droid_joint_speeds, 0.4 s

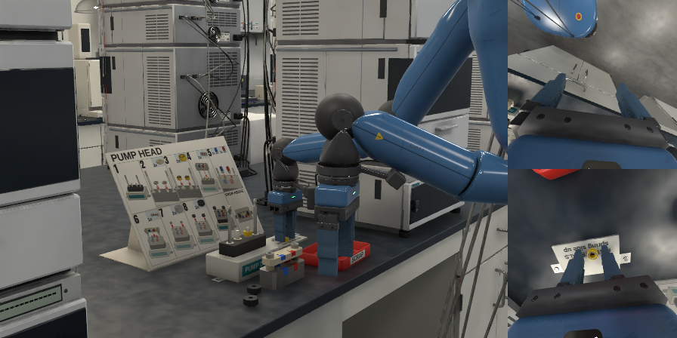R joints 14 26 52 0 -78 3, 563 -340 23, 0 0 -100, 29 96 0, 34. L joints 21 -23 138 0 -115 -21, 264 287 182, 0 0 -100, 0 100 0, 94. Torso joints 791. Base. Camera 16 1274 506, 36 -92 -18, -93 -37 0

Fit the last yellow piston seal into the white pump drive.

[0.00, 0.02, -0.06, 0.00, 0.04, 0.00, 1.00, 0.00, 0.00, 0.00, 0.00, 0.00, 0.00, 0.00, 0.000, 0.000, 0.000, 0.000]
